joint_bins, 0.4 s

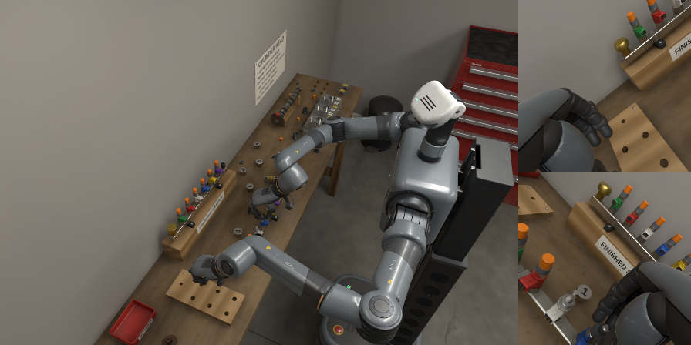R joints 67 19 -56 90 -145 86 -118, 520 143 103, 0 0 -100, 98 20 0, 14, tips 16 28 124, 24 58 125, 6 59 124, -14 43 56. L joints 4 93 -5 108 81 -52 19, 560 464 161, 0 0 -100, -100 7 0, 41, tips 17 -18 124, 26 -75 124, 6 -76 125, -13 -40 67. Torso joints 664. Base. Camera 211 963 1194, 26 -66 -71, -93 -36 0

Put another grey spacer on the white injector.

128 146 145 138 133 139 134 76 129 125 128 129 137 128 128 134 128 128 127 134 129 128 127 128 127 128 128 109 128 128 128 128 128 128 128 128 128 128 128 128 128 128 128 128
